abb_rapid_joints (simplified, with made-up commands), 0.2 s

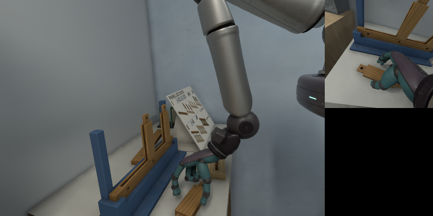R joints -16 67 6 123 8 -54 30, 432 168 43, 9 38 -92, 97 -22 0, 63, tips 15 8 124, 23 86 125, 6 86 125, -10 40 66, -22 39 60. Torso joints 820. Base. Camera 314 571 377, 39 -90 -21, -92 -38 -9
MoveAbsJ [-16.4,67.1,5.5,123.5,7.9,-53.7,30.2], v10, fine, tool0;
g_MoveTo 62.9;
Set_thumb [14.8,7.8,124.1];
Set_index [23.5,85.7,125.3];
Set_middle [6.5,85.8,125.3];
Set_ring [-9.6,40.4,65.9];
Set_little [-21.6,39.0,59.5];
Set_torso [819.8];
Set_base [0.0,0.0,0.0];

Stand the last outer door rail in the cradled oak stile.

MoveAbsJ [-16.5,71.0,5.4,121.0,7.5,-55.2,30.3], v80, fine, tool0;
g_MoveTo 60.6;
Set_thumb [14.8,10.7,124.1];
Set_index [23.5,83.3,125.3];
Set_middle [6.5,83.3,125.3];
Set_ring [-9.7,40.4,65.5];
Set_little [-21.5,39.1,59.5];
